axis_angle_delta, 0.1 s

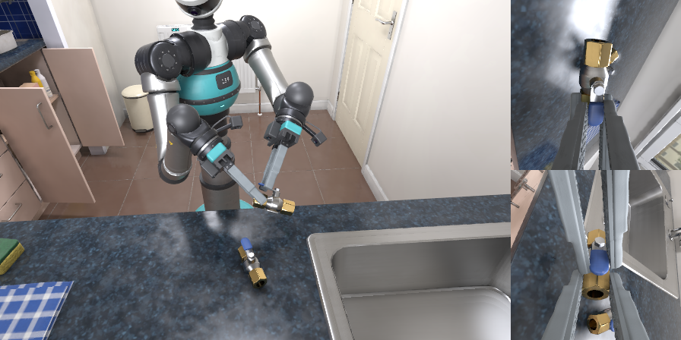R 461 -275 86, 80 13 -58, 57 -46 68, 26. L 458 -247 105, 26 -82 -50, 68 -21 70, 16. Camera 774 -629 523, -53 59 -61, 75 66 -2

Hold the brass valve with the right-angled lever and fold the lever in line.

right position: -0.1 0.2 -0.1; rotation: -0.15 -0.98 0.09 0.6; gripper: 0.0
left position: 0.1 -0.2 0.4; rotation: -0.57 0.11 0.82 1.2; gripper: 2.8
